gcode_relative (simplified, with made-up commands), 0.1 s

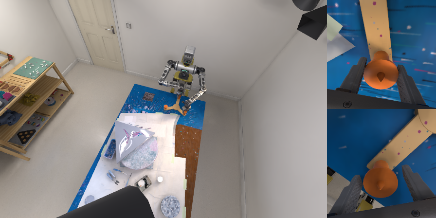R 347 20 832, 1 2 -100, 83 -56 0, 66. L 582 148 826, 1 0 -100, -62 79 0, 48. Base. Camera 1725 28 2489, -55 -9 -83, -26 96 7

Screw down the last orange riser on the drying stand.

T1 G91 G1 X0.8 Y0.1 Z-0.7 A0.0 B0.1 C12.0 S66.4
T2 G91 G1 X0.0 Y0.0 Z0.0 A0.0 B0.0 C0.0 S38.5
